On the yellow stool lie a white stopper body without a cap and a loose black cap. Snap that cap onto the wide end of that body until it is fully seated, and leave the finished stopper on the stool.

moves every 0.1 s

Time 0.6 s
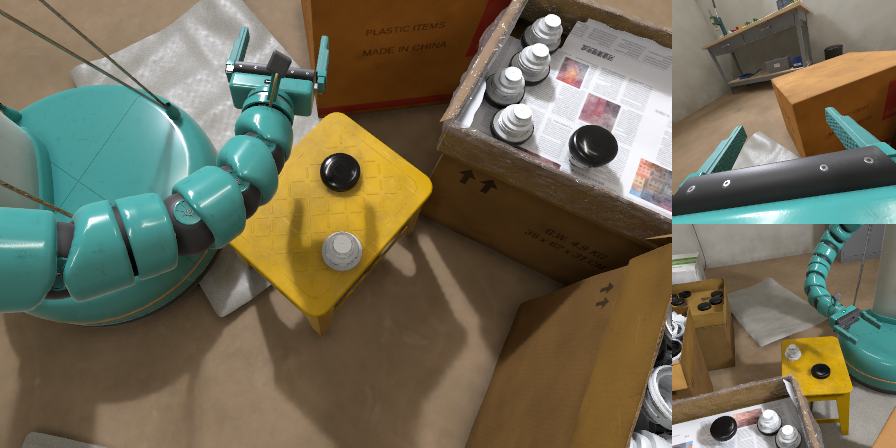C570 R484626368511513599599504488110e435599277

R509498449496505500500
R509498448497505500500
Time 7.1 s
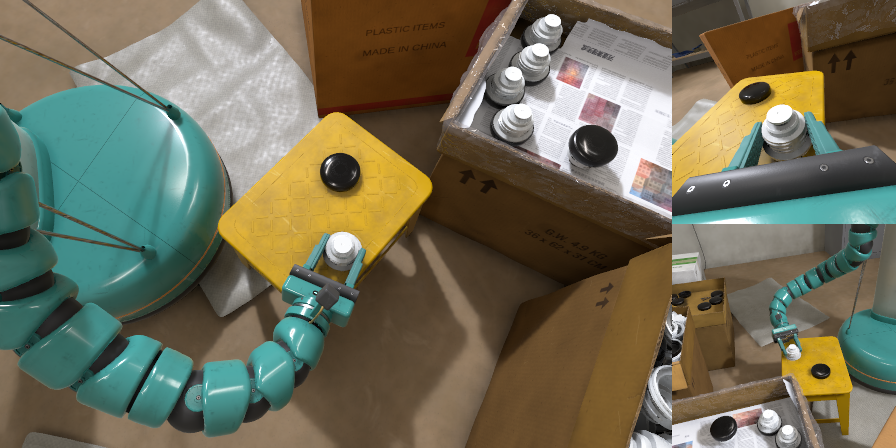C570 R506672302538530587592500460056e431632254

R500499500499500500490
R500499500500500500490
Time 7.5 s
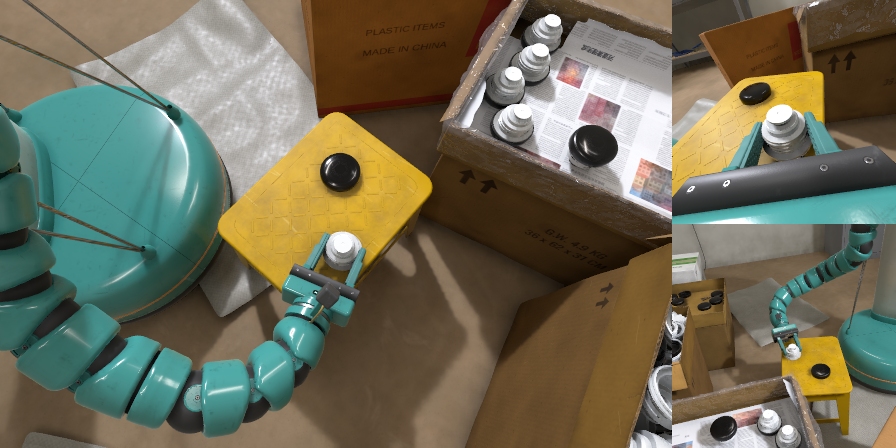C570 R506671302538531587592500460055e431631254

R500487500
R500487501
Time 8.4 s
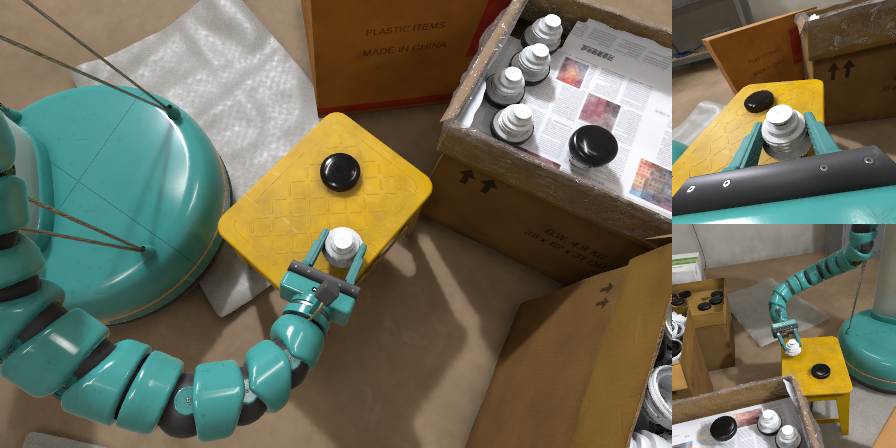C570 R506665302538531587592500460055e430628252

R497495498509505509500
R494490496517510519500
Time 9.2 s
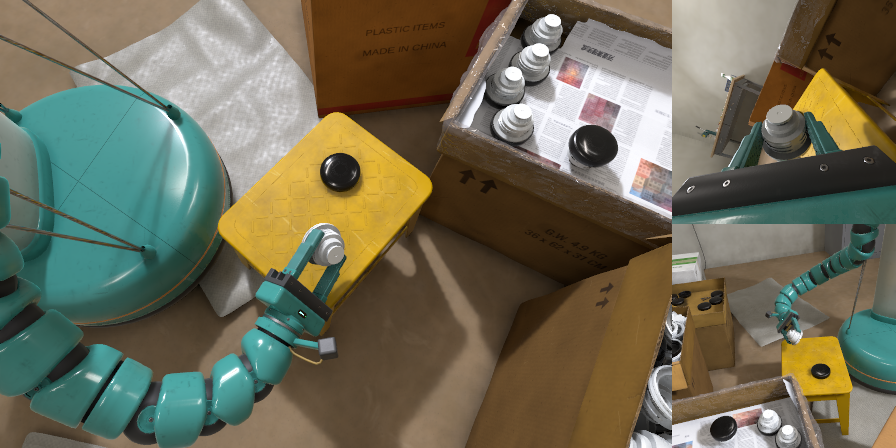C570 R500656298548506587552578466055e419631252

R491492494528506530500
R491495493529505531500
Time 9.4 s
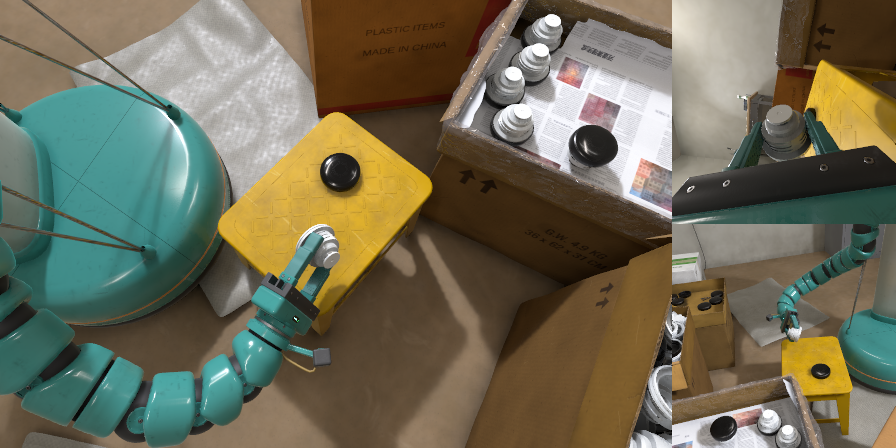C570 R499655297552499585532593482055e416632252

R491497493529504531500
R492499494529503530500
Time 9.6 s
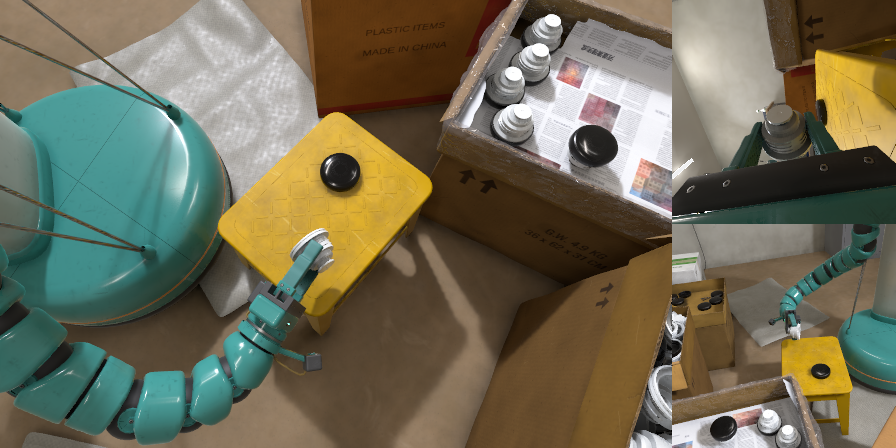C570 R496654295556492582503600508055e412634253

R492501494529502530500
R492503494529502531500
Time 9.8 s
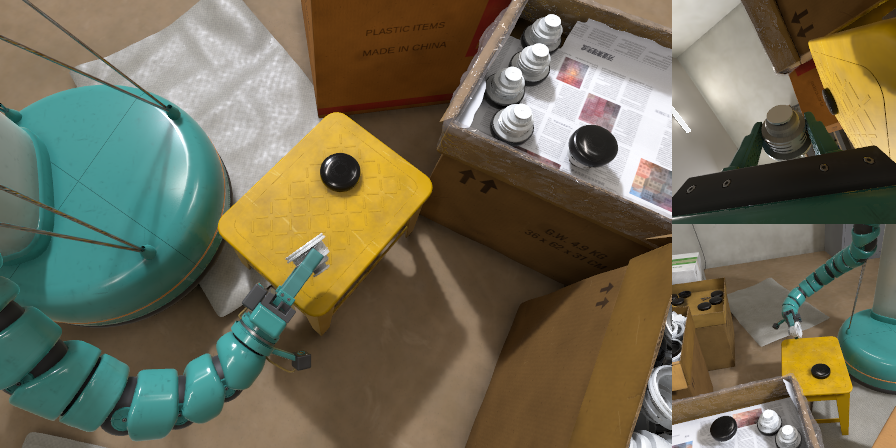C570 R495655293560488579481594529055e410635253

R492505494529501531500
R492506494529501529500
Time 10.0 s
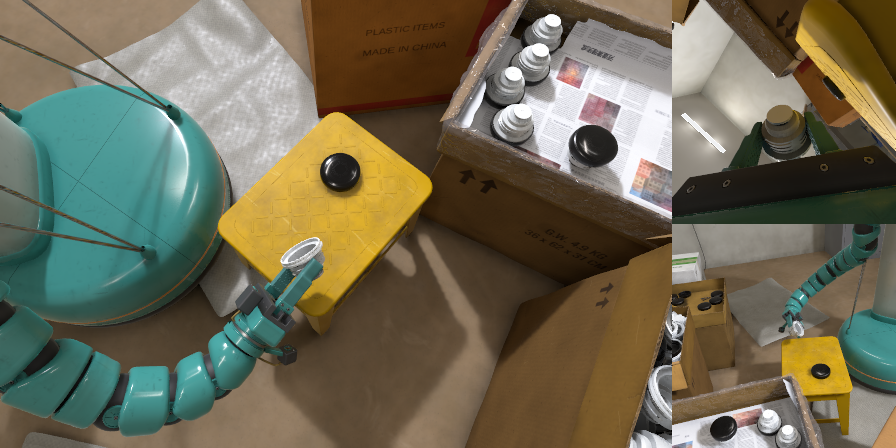C570 R493656292564485575461579548055e406636254

R492506494530500528500
R492507494531499528500
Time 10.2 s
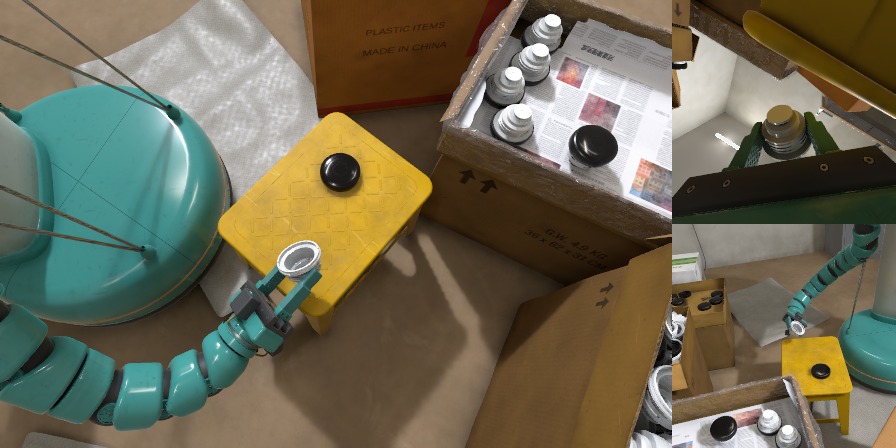C570 R491657290567482572447556564055e404637254

R493512494532498526500
R494517494532497523500
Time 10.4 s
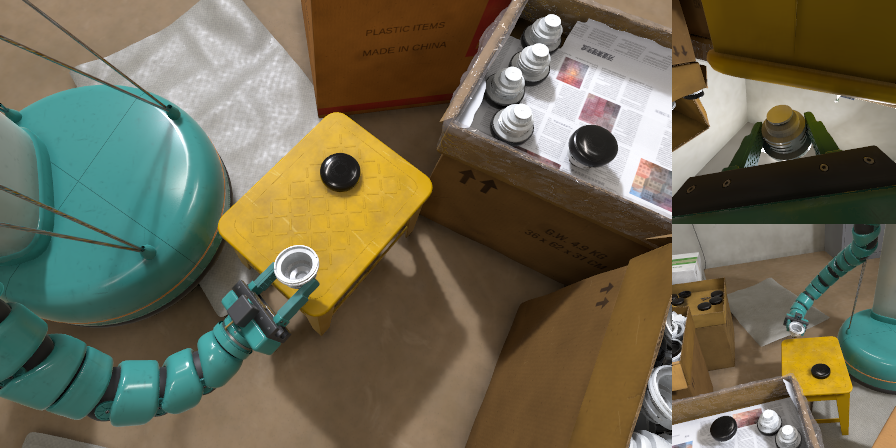C570 R489660289570478568438529573055e402639255

R497522496527496517500
R499524499520495510500
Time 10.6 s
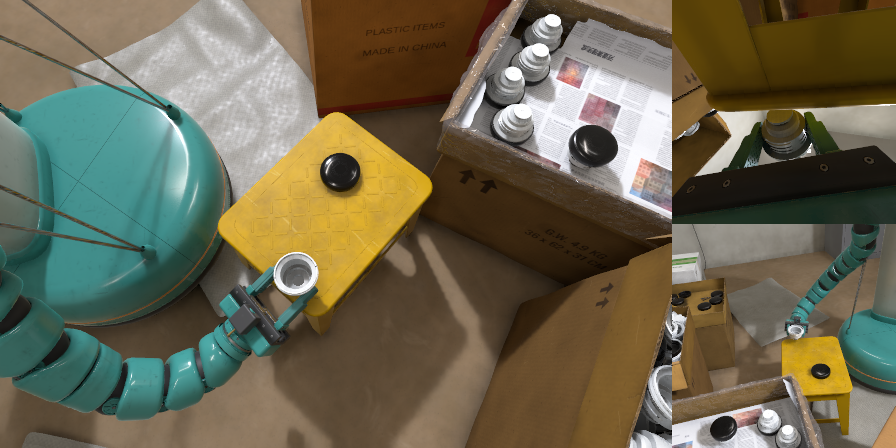C570 R489665288570473566434508574055e404644258

R501519502511497505500
R502512503504499502500
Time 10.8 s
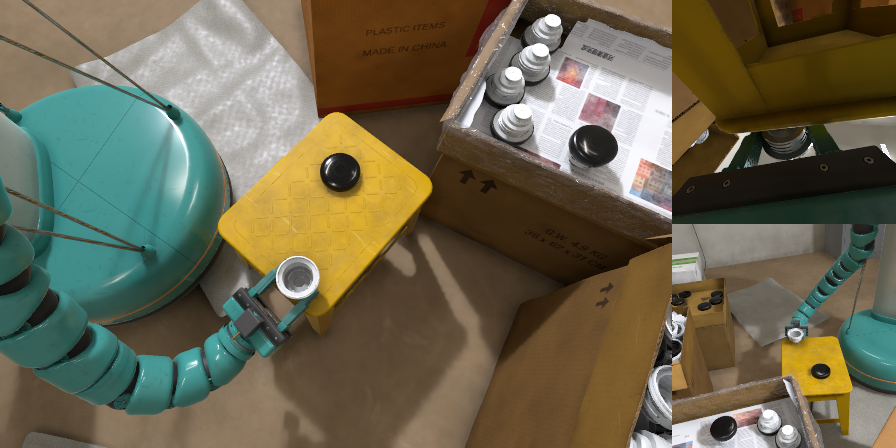C570 R489669288570471565432501573055e408648260

R500505502
R500502501500500500500
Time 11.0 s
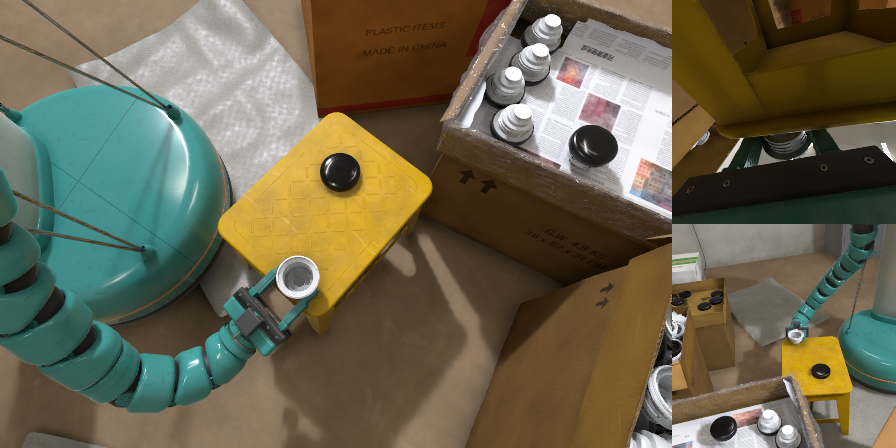C570 R489670288570471565432500573055e409649261

hold
hold
R500500500
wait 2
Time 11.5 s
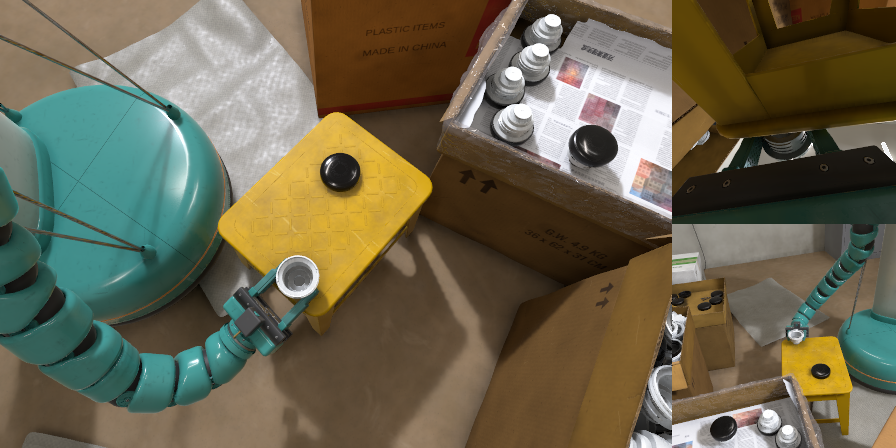C570 R489670288570470565432500573055e409649261

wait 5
R500500500500500500540
R500500500500500500540
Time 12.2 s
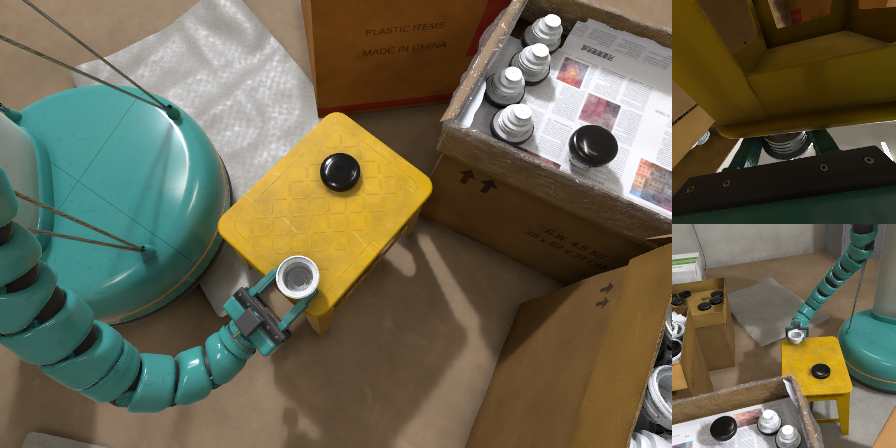C570 R489670288570470565432500573055e409649262

R500500501500500500540
R500500501500500500540
R500499500499500500540
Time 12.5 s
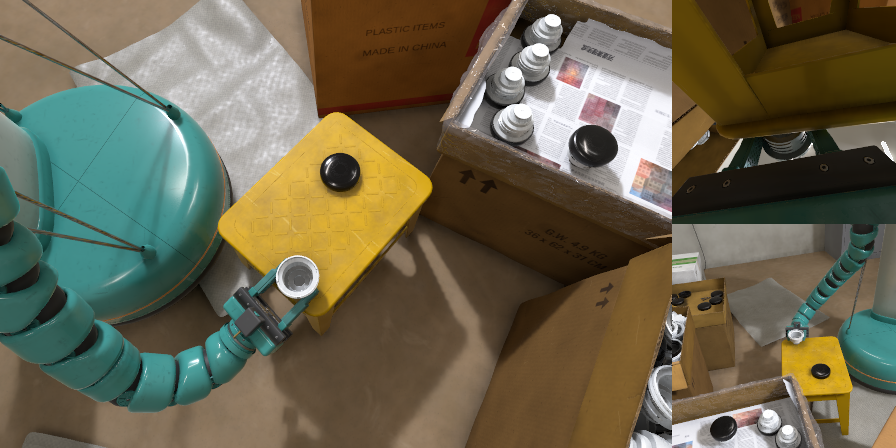C570 R489670288570470565432500573055e409649262

R500499500499500500540
R500500500500500500537
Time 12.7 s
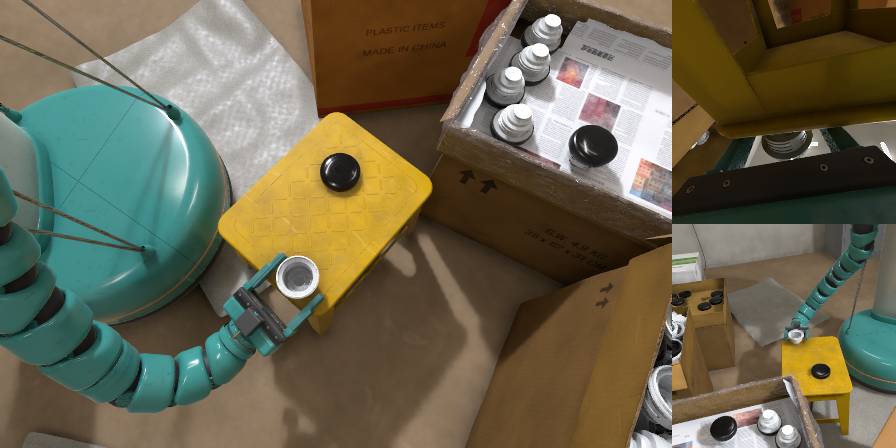C570 R489670288570470565432500573083e409649261

hold
R500499501
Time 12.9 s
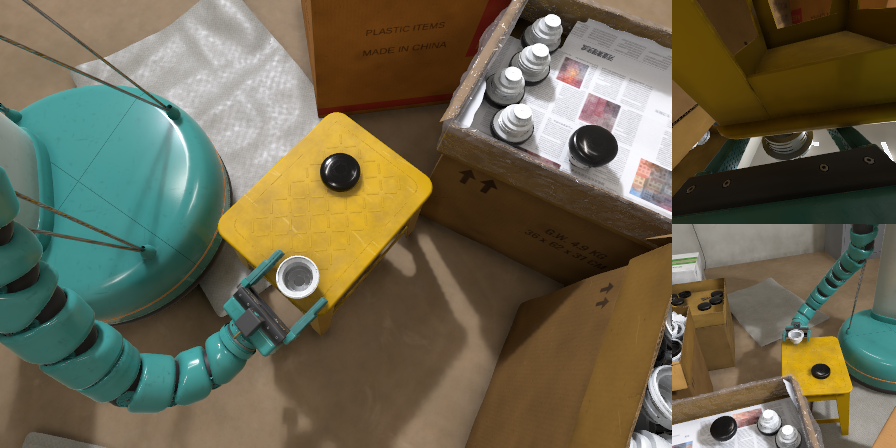C570 R489670288570470565432500573098e409649262

hold
R500497499499500501500
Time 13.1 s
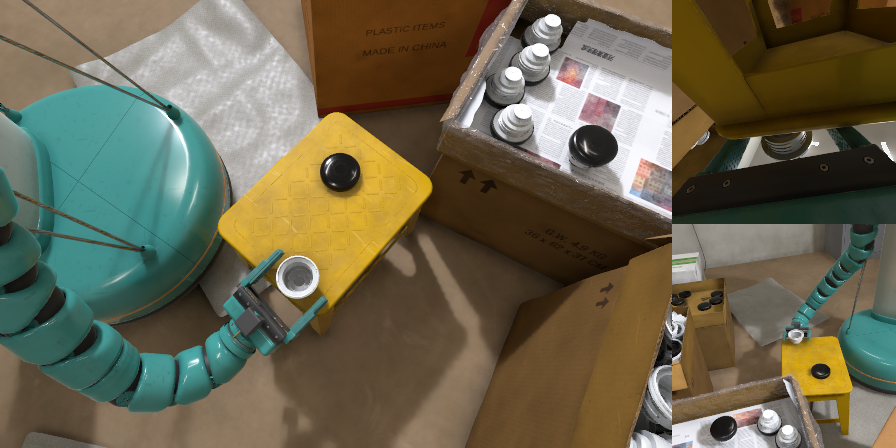C570 R489670288570470565432500573098e409649262

R500490498497500503500
R499483498495500505500
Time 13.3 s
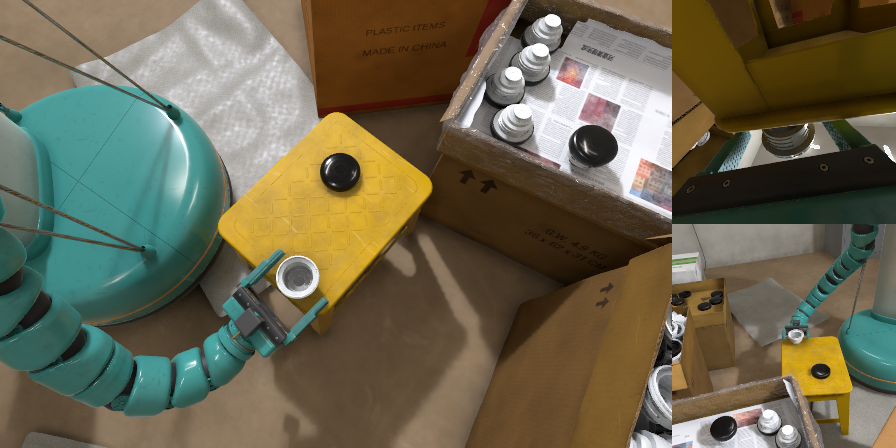C570 R489668288571473565432500573098e407647260

R497475500492496508500
R497470503488491511500
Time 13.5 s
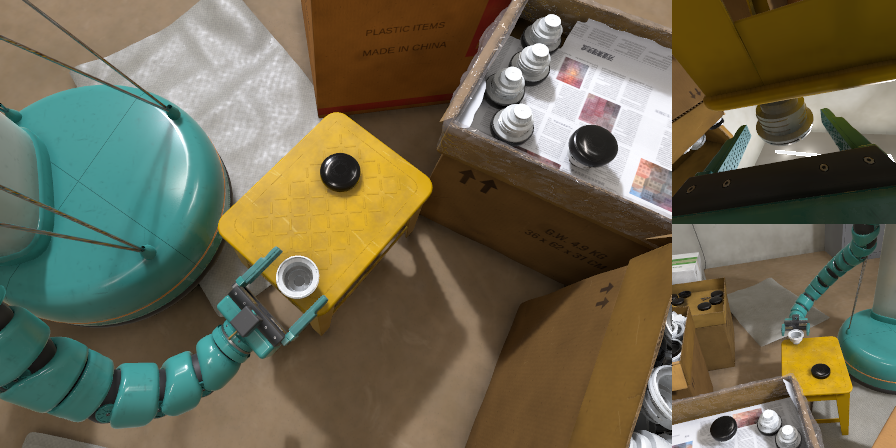C570 R489661288570483570429500571098e403640254

R497474510485484513500
R498481514484479513500e524446473
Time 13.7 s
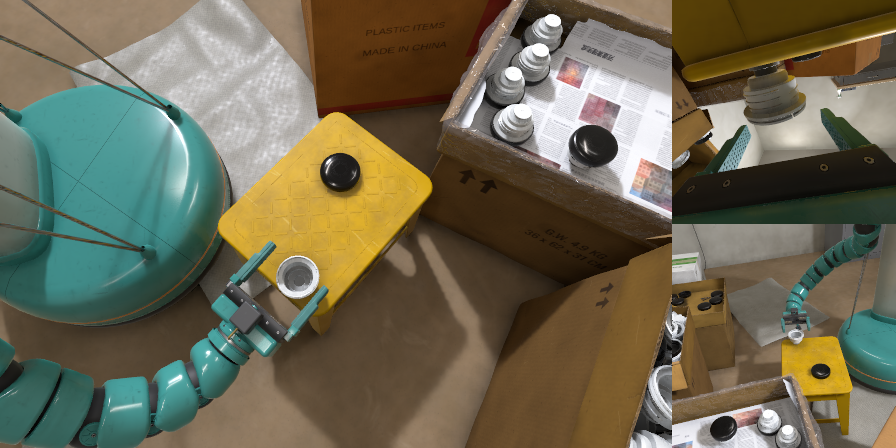C570 R488656290561499579421501561098e403627247

R499486515487481510500e523469491
R500492509490487506500e513491504
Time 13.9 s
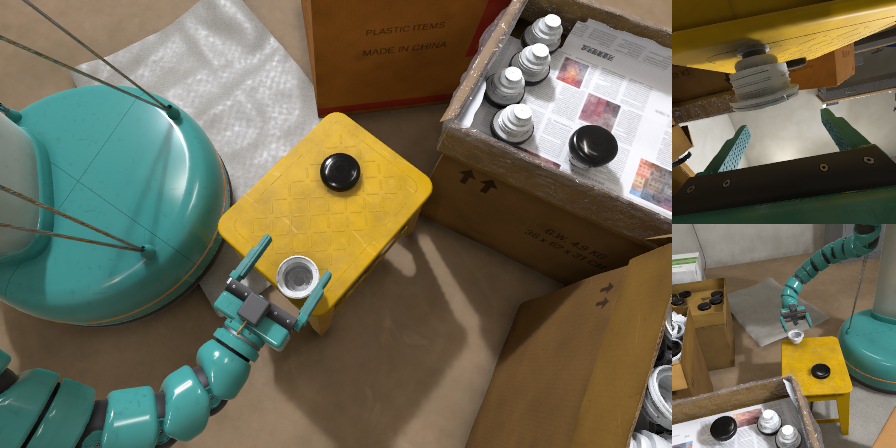C570 R488654293552508585415500552098e408619244

R501495506492490504500e510500506
R501496506492491504500e510499504
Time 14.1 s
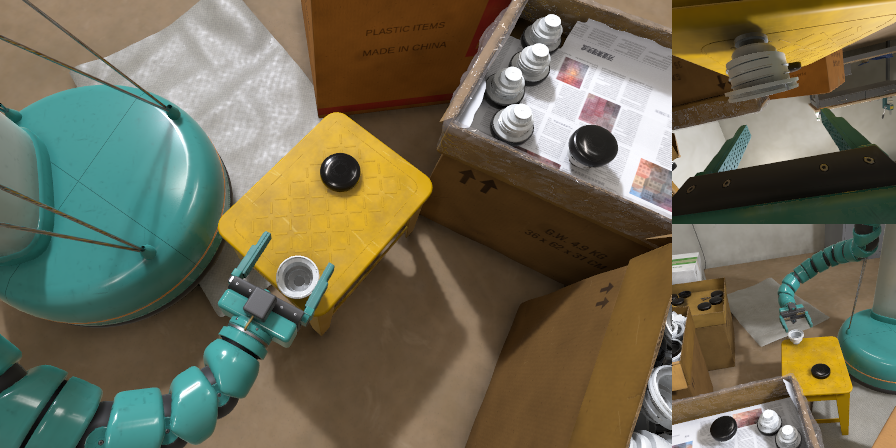C570 R489653294545515588411500546098e410619246

R500496505492492504500e511498502
R503496513489489505500e519493501
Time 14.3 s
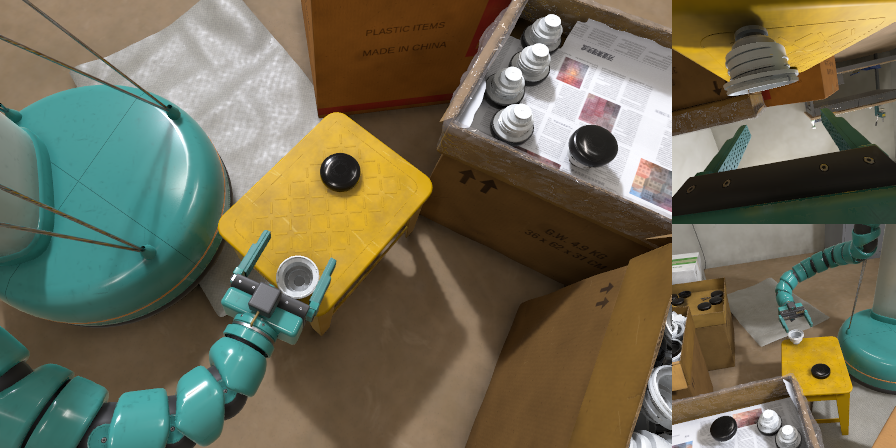C570 R489652296537524590408500539098e413618246

R506499525483485506500e530488502
R512503534478486506500e536487506
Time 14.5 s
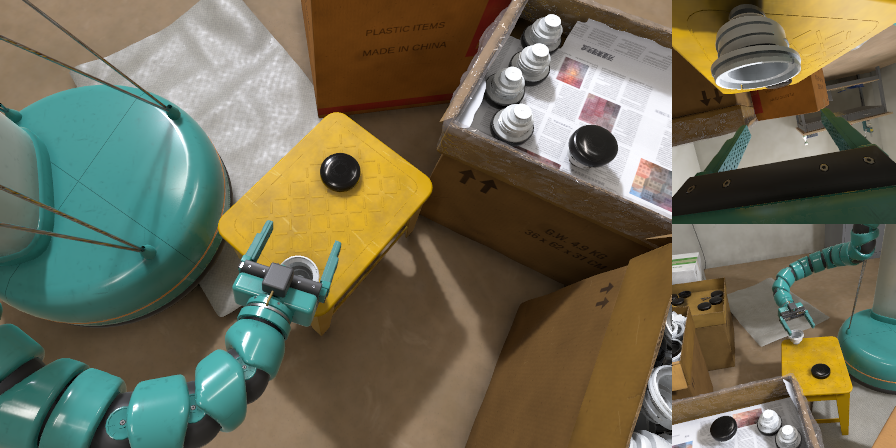C570 R491653302526538589404500528098e418616246

R516509541476489506500e539488512
R518512545477491505500e543491517
